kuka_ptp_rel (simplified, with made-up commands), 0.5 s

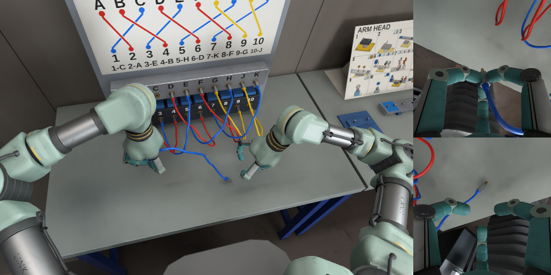R joints 78 51 -69 122 122 -98 -99, 434 -151 983, 9 37 -93, -93 -30 -21, 42, tips 0 -29 133, 25 15 133, -25 14 133. L joints 103 32 -84 106 147 -123 -93, 460 127 1068, 0 0 -100, 86 -50 0, 9, tips 0 15 131, 10 -4 130, -12 -5 131. Torso joints 353. Base. Camera 94 76 1698, 55 -16 -82, -23 -97 3

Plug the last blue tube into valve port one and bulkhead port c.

R: PTP_REL {A1 0.11, A2 -14.98, A3 -15.43, A4 -2.85, A5 -11.56, A6 -13.17, A7 21.09}
R: GRIP(41.8)
L: PTP_REL {A1 -0.06, A2 -0.02, A3 -0.01, A4 0.19, A5 -0.13, A6 0.09, A7 0.12}
L: GRIP(0.0)
L: SET_index({index_x 1.0, index_y -0.1, index_z 1.9})
L: SET_middle({middle_x -0.5, middle_y 1.9, middle_z 0.0})
SET_torso({t1 1.0})
